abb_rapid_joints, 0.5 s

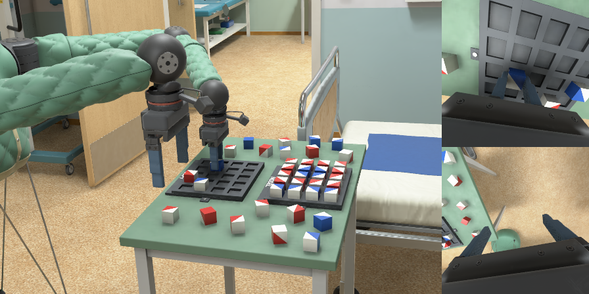R joints 101 52 -89 89 -84 100 -142, 847 -373 270, 0 0 -100, 0 -100 0, 110. L joints 88 50 -97 110 86 -83 61, 731 220 35, -1 1 -100, 0 -100 -1, 31. Torso joints 540. Camera 1277 -1334 695, -30 89 -35, 95 30 -5
T_ROB_R: MoveAbsJ [100.7,52.1,-88.6,89.5,-83.8,99.5,-142.0], vmax, fine, tool0;
T_ROB_R: g_MoveTo 110.0;
T_ROB_L: MoveAbsJ [88.4,49.9,-96.7,110.1,86.1,-83.2,60.6], vmax, fine, tool0;
T_ROB_L: g_MoveTo 30.9;
Set_torso [539.5];

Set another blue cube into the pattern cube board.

T_ROB_R: MoveAbsJ [100.7,52.1,-88.6,89.5,-83.8,99.5,-141.9], vmax, fine, tool0;
T_ROB_L: MoveAbsJ [88.2,50.1,-96.6,110.2,85.9,-82.7,60.5], vmax, fine, tool0;
T_ROB_L: g_MoveTo 45.9;
